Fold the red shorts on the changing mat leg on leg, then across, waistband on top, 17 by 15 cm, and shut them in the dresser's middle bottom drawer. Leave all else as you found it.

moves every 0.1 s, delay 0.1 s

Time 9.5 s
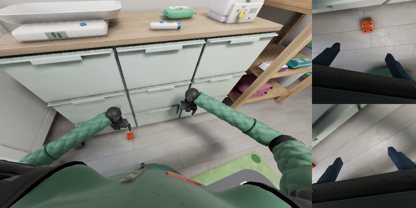C552 R555678361500600500599500489110e653631281 L434689334500600500599500489110e337642255 E506551

hold
E510494
E534480
E567461
E598443
E618431
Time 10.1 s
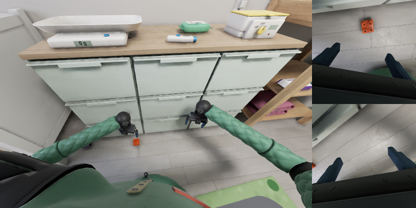C547 R577680348500600500596500472110e659633252 L453691342500600500596500472110e343644281 E516545

E621429
E608437
E578455
hold
hold
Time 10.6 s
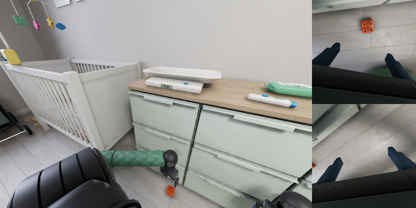C528 R628687284500600500566500425110e647641158 L520699345500600500566500425110e395652352 E548526

hold
hold
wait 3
E495500
E480500
E455500
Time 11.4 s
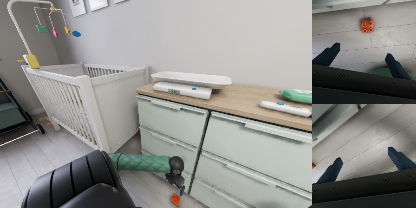C526 R630688279500600500564500423110e644641153 L524699344500600500564500423110e399652355 E550525

E426500
E398500
E372500
E352500
E339500
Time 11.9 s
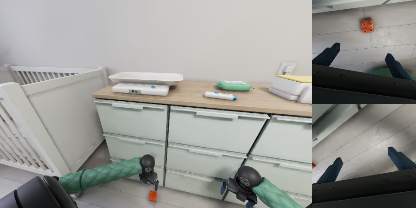C526 R598688328500600500589500454110e661641218 L475699346500600500589500454110e356652307 E527525

E333500
E333500
E341500
E355500
E375500
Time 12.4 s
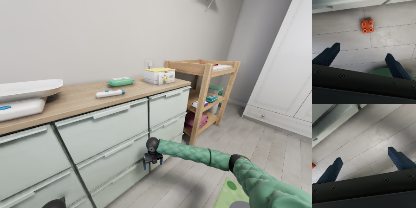C526 R481688371500600500592500540110e606641349 L390700286500600500592500540110e345653170 E476525

E402500
E433500
hold
hold
hold
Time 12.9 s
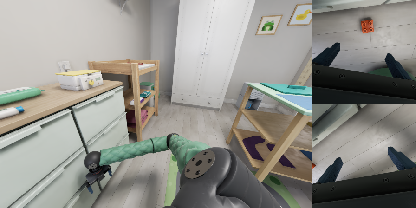C526 R412688345500600500560500580110e531642388 L374700227500600500560500580110e392653103 E446525

hold
hold
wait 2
R510497497 L504494500
R520493493 L508488500
R527490491 L511484501
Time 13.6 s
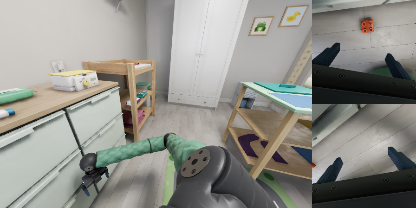C526 R410688343500600500558500581110e529641389 L374699224500600500558500581110e395653101 E445525

R531488490 L513483501
R535486489 L514480501
R537486487 L515478501
R538486486 L516477501e492497503
R540485486 L517476501e482487501
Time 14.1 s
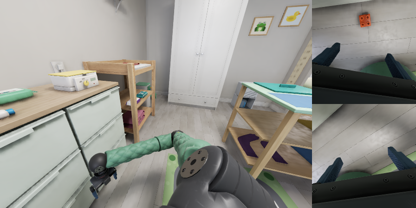C526 R428680337500600500558500581110e542637391 L381688225500600500558500581110e394653101 E445525

R541485487 L517476501e478483501
R541485487 L516476501e475480502
R541485486 L515478501e476480502
R535486488 L510485501e486488502
R522492493
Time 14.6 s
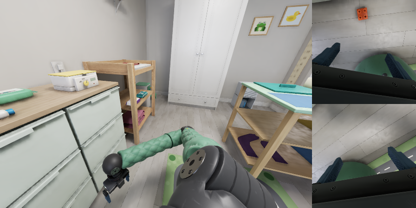C526 R448672330500600500558500581110e559629393 L389676225500600500558500581110e382644103 E445525

L502500500
R501501499
hold
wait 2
R501502501
hold
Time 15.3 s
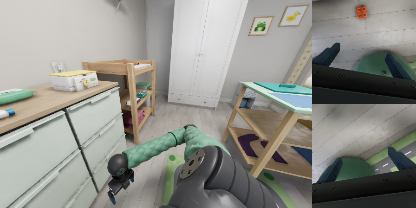C526 R456669327500600500558500581110e563627394 L391674225500600500558500581110e381643103 E445525

hold
hold
B501497502
B504489510
B509477520
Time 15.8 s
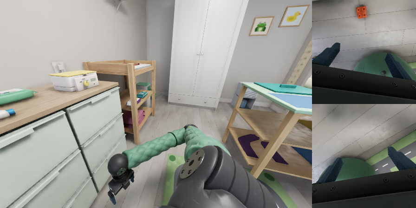C525 R456669327500600500558500581110e563627393 L391674226500600500558500581110e380643103 E445525

B515465529
B519456537
B522449544
L501501500 B524444549
R500501500 B525442550
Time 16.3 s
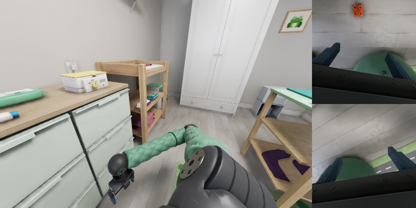C526 R456670327500600500558500581110e566626389 L391674225500600500558500581110e378644103 E445525

L501500499 B524442548
B522447545
R501497497 B520454540
B517461533
B512472524
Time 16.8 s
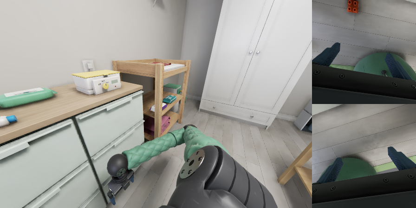C526 R456669324500600500558500581110e562626390 L391673222500600500558500581110e381641098 E445525

B507484514
hold
hold
hold
hold
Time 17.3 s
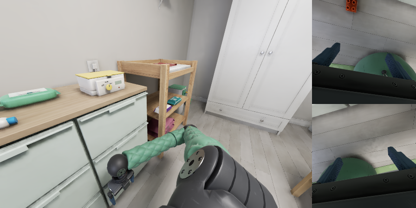C526 R456669324500600500558500581110e562626391 L392673222500600500558500581110e382641099 E445525

hold
R500499500 L500499500
R500496499e496499499 L500496499e499500505
R500493499e496495499 L501493499e500496505
R501490500e497492499 L501490500e500492505
R501487500e497490499 L500487500e499490505
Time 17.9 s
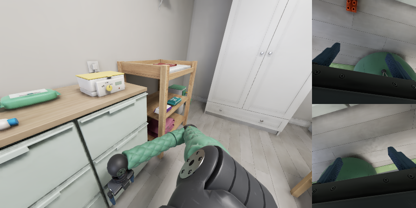C526 R456669324500600500558500581110e562626391 L392673222500600500558500581110e382641099 E445525

R500484500e496486499 L500484499e499487505
R500481499e495484499 L501481499e499485505
R501478499e495483499 L501479500e499484506
R501475500e495482500 L500476500e498483507
R500476500e495481500 L500476500e498483506
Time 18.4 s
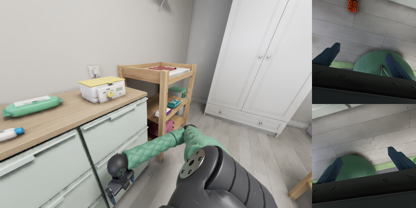C526 R456668324500600500558500581110e563626390 L392672222500600500558500581110e382641098 E445525

R500479499e495482500 L500478499e499483506
R500478499e495482499 L501478499e499483506
R501479500e496483499 L501480500e499484506
R501480500e496483499 L501481500e499484506
R501481500e495483499 L500480500e499484506
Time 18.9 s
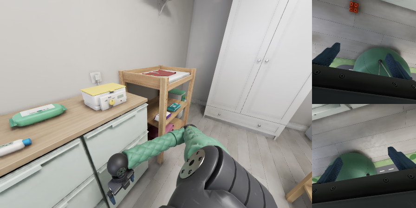C526 R457667324500600500558500581110e563626390 L392671222500600500558500581110e382641098 E445525

R500480499e495483500 L500480499e498484506
R500480499e495483500 L501480499e498484506
R500480500e495483499 L501480499e498485507
R501480500e495483499 L501480500e499485507
R501480499e495483499 L501479500e499485507
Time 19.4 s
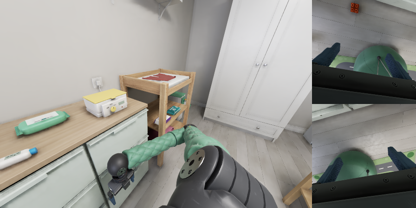C526 R457667324500600500558500581110e563626390 L392671222500600500558500581110e382641098 E445525

R501480499e495482499 L501479500e499484507
R500479500e494482499 L501478499e498483507
R500479500e494483499 L501480499e498484507
R501480499e494483499 L501480500e498485507
R501479499e494483499 L502479500e498484508
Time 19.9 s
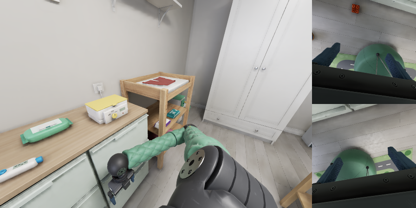C526 R457667323500600500558500581110e563626390 L392671222500600500558500581110e382641098 E445525

R501480500e494483499 L502480499e498484507
R500479500e494482500 L501478499e498484507
R500480499e494483500 L501478499e498485508
R501481499e494484499 L502480500e498486508
R501480500e494484499 L503480500e498486508
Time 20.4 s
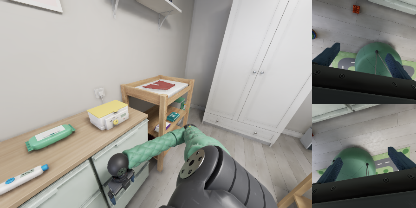C526 R457667323500600500558500581110e564626390 L392671222500600500558500581110e382641097 E445525

R501480500e494483499 L502479500e498485508
R501480499e494483499 L502478499e498484508
R501480499e493483500 L502478499e498484508
R500480499e493483500 L502479499e497485508
R500481500e493484500 L503479500e497486509
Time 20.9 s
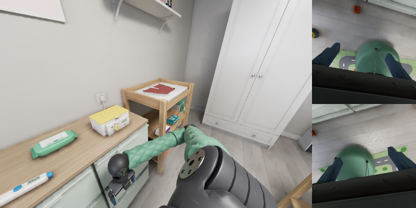C526 R457667323500600500558500581110e564626390 L392672221500600500558500581110e383641097 E445525

R501481500e494484499 L503479500e498486509
R501480499e494483499 L503478500e498485509
R501478499e493482500 L503477499e497484509
R501478500e492482500 L502476499e497484509
R501480500e493484499 L503478499e498486509
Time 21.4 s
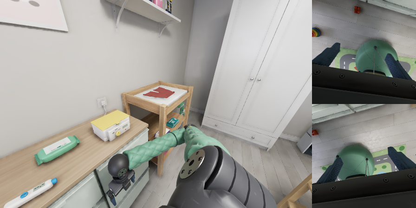C526 R458667323500600500558500581110e564626390 L393672221500600500558500581110e383641097 E445525

R501481499e493484499 L503478500e497486509
R501480499e492484500 L503478500e497486509
R500480500e492483500 L503478500e497486509
R500483500e493484499 L504480499e498486509
R501485499e494485498 L504483499e499486508
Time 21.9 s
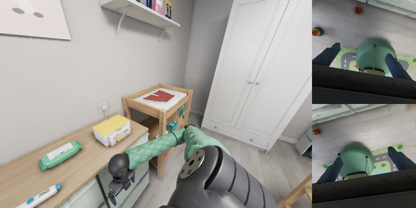C526 R458667323500600500558500581110e565625390 L393672221500600500558500581110e383641097 E445525

R501488499e493489499 L503487500e499490509
R501492499e492494499 L502490500e497496510
R501496499e492499500 L501495499e497502510
hold
hold
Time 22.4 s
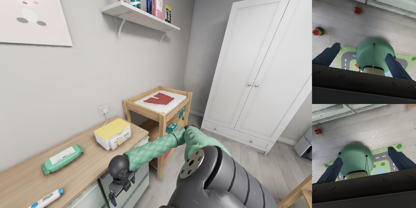C526 R458669323500600500558500581110e565626389 L393673221500600500558500581110e384641096 E445525

hold
R501499500 L501499499
R501496500e492501500 L501496499e496503510
R501492499e492496499 L502492499e496498510
R501488499e492492499 L502487500e497494510
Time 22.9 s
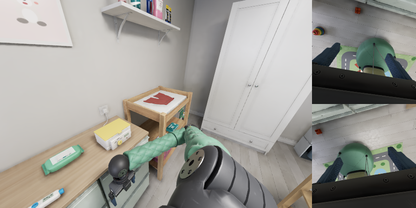C526 R458668323500600500558500581110e565626389 L393673221500600500558500581110e384641096 E445525

R501485499e492488499 L502483500e497490510
R501482499e492485500 L502480499e497487510
R501477499e491482500 L502476499e496485510
R501475499e491482501 L503474499e495485511
R501475500e491482501 L503474500e495485511
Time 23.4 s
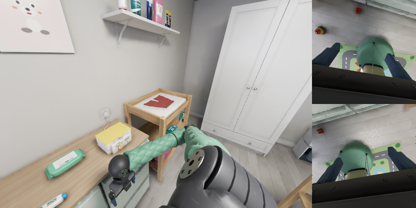C526 R458668322500600500558500581110e565627389 L393673221500600500558500581110e384642096 E445525

R501477500e491483500 L504474500e496486511
R501480499e491484500 L504476499e496486511
R501481499e491485500 L505477499e496487511
R501481500e491485500 L505478500e497488511
R501480500e491484500 L505476500e497487511
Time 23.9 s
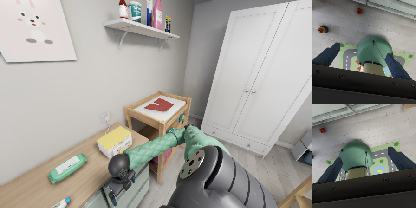C526 R458667322500600500558500581110e566627389 L393672221500600499558500582110e384641096 E445525

R501481499e491484500 L506477500e497487511
R501480499e490484500 L506476500e496487511
R501481499e490484500 L506476500e496487511
R501481499e490485500 L506476499e496487511
R501480499e490485500 L506476499e496487511
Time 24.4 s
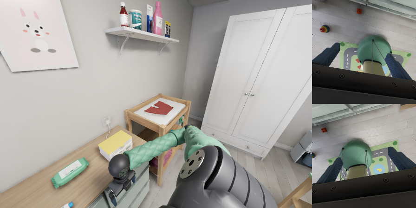C526 R459667322500600500558500581110e566626389 L393672221500600499558500582110e384642096 E445525

R501482500e491486500 L506477500e496488512
R501482500e491485499 L506477500e496488512
R501481499e490485500 L506476500e496487512
R501482499e490485500 L506477500e496488512
R501481499e490485500 L506476500e496488512
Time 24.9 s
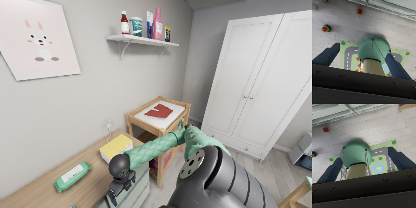C526 R459667322500600500558500581110e566627389 L393672220500600499558500582110e385641095 E445525

R501481499e490485500 L507476499e496488512
R501481499e490485500 L507476499e496488512
R501480499e490484500 L507475500e495487512
R501479499e490484500 L507474500e495487513
R501480499e490484500 L507475500e496488512
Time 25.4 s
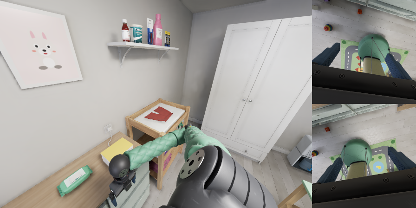C526 R459667322500600500558500581110e567627388 L393672220500600499557501582110e385641095 E445525

R501480499e490484500 L507474500e496487513
R501480500e490483500 L507474499e495486513
R501481499e490484500 L507475499e495487512
R501484499e490485499 L507479500e496488512
R501488499e491488499 L507483500e497491512
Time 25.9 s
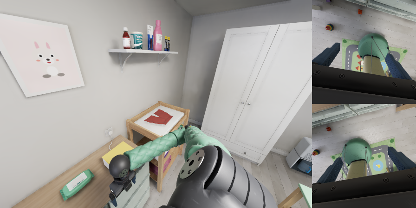C526 R459668322500600500558500581110e567627388 L393673220500600499557501582110e385641094 E445525

R502492499e490493499 L506487499e497497513
R502497499 L506493499e495505513
hold
hold
hold
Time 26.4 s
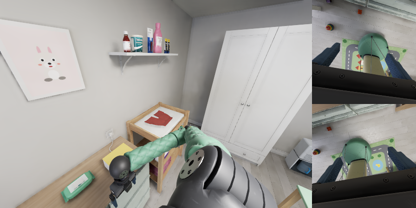C526 R459669322500600500558500581110e567626388 L394674220500600499558500582110e386640094 E445525

hold
hold
B500499500
B500496500
R501501500 B501493500
B501490500
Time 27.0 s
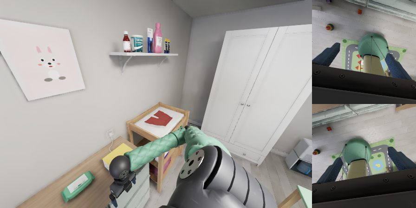C526 R459669322500600500558500581110e568626388 L394674220500600499558500582110e386640095 E445525

B501487500
B502484500
B502481500
B502477500
B502474500
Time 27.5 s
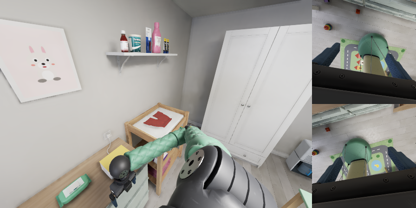C526 R459669322500600500558500581110e568626388 L394674220500600499558500582110e386640094 E445525

B503472500
B503468500
B503465500
B503462499
B504460499
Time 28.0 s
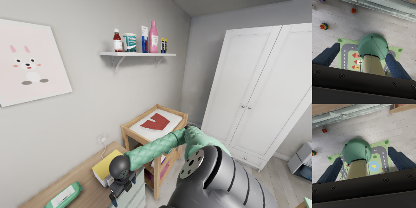C526 R459669322500600500558500581110e568626389 L394674220501600499558500582110e386640095 E445525

B504457500
B504455500
B504452499
B505451500
B505449500
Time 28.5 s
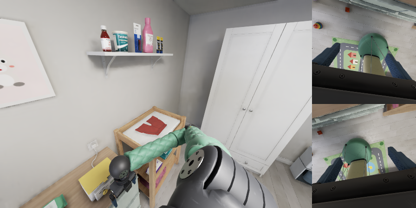C526 R459668322500600500558500581110e568626388 L394674220500600499558500582110e386640095 E445525

B505446499
B505444499
B505444500
B505442500
B505440500
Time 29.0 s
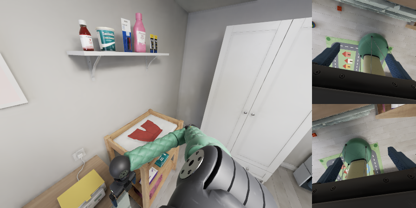C526 R459669322500600500558500581110e567626388 L394674220500600499558500582110e386640094 E445525

B506439500
B506439499
B506438499
B506436500
B506437500
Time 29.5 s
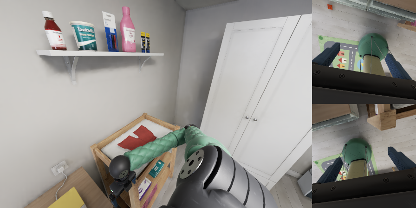C526 R459669322500600500558500581110e568626388 L394674220500600499558500582110e386640094 E445525

B505436499
B505435499
B506436500
B506437500
B506436499
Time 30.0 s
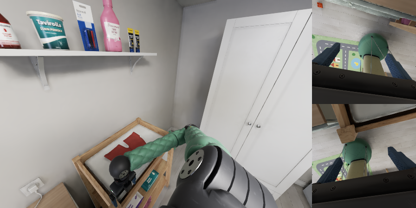C526 R459668322500600500558500581110e569626391 L394674220500600499558500582110e387640097 E445525

B506437499
B505438500
B505439500
B506439500
B506441500
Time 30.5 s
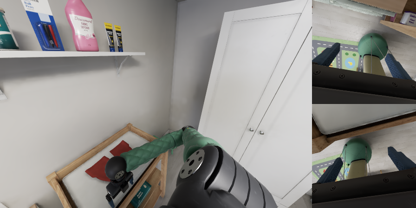C526 R453669321500600500558500581110e558629389 L389672219500600500559500581110e380638094 E445525

B505441499
B505442499
B505444500
B505446500
B505448500
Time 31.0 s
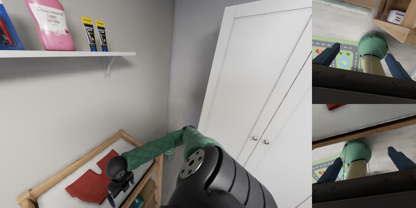C526 R454669321500600500558500581110e558628386 L390672219500600500559500581110e380638092 E445525

L498502497 B504451499
B504453499
B504455500
B504458500
B504460499
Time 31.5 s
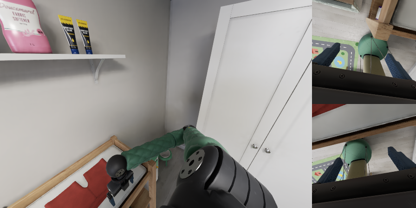C525 R453668327500600501558499581110e559627395 L389673225500600501558499581110e379642103 E445525

B504463500
B504466500
B503468500
B502471500
B502475500
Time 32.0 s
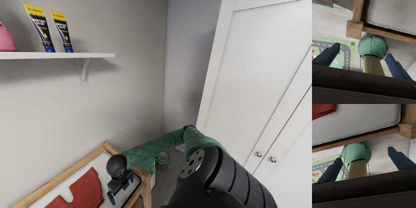C526 R453669325500600500558500581110e559627391 L389673224500600500558500581110e379641100 E445525

B502477500
B502480500
B502483500
B501487500
B501490500
